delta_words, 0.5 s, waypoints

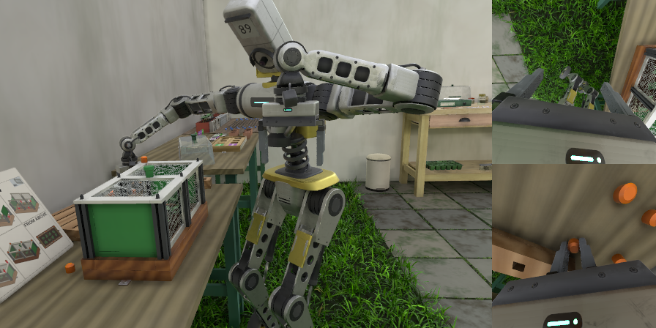R -519 442 1440, 0 100 0, -78 0 -62, 21. L 91 165 722, 0 100 0, -93 0 36, 110. Base. Camera 457, -1 23 97, 100 5 0

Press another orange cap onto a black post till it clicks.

R right 16 up 51 near 15 close 20 B500500500
